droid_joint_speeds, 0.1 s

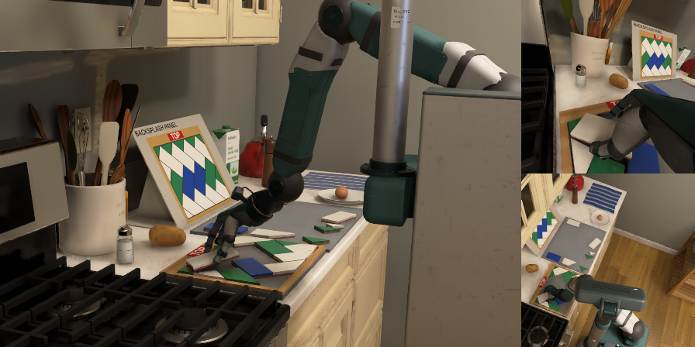R joints -76 59 109 -33 43, 169 571 52, -33 36 -87, 73 68 0, 31, tips 16 15 124, 15 77 125, 6 45 63. Torso joints 852. Base. Camera -1211 11 540, 93 31 -20, 32 -95 3

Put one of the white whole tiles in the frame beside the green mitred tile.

[0.00, 0.09, -0.08, 0.00, -0.01, 0.83, 0.000, 0.000, 0.000, 0.000, 0.000, 0.000, 0.000, 0.000, 0.000, 0.000, 0.000, 0.000, 0.00]
